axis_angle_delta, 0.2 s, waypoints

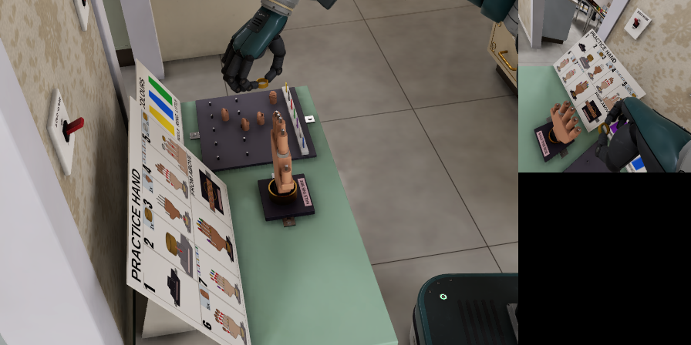R 589 -30 238, -1 4 -100, 76 65 1, 25, tips 18 33 107, 18 65 108, 4 82 112, -12 70 104, -25 66 94. Base. Camera 527 902 905, 6 -72 -69, -100 -3 -6

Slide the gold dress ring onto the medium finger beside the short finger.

position: -1.5 2.1 -0.1; rotation: 0.04 0.05 -1.00 9.5; gripper: 1.1; thumb: 0.0 0.4 -0.4; index: 0.2 -1.1 -0.5; middle: 0.0 0.0 0.0; ring: 0.0 0.0 0.0; little: 0.0 0.0 0.0
base: 0.0 0.0 0.0
